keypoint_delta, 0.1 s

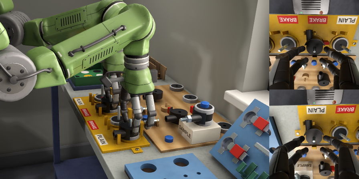R 26 400 809, 6 100 2, -36 1 93, 50, tips 18 -33 147, 18 33 146, -18 25 145, -18 -25 145. L -32 400 965, 6 100 3, -34 -1 94, 50, tips 18 34 147, 18 -32 147, -18 -24 145, -18 24 145. Base. Camera 442, 2 36 93, 100 -5 0

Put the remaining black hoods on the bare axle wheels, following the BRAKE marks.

R503480503520500496489498520t500492500i500509500m500515502r500485502 L508481506497499512505499490t500505500i500494500m500486501r500514501 B500500500
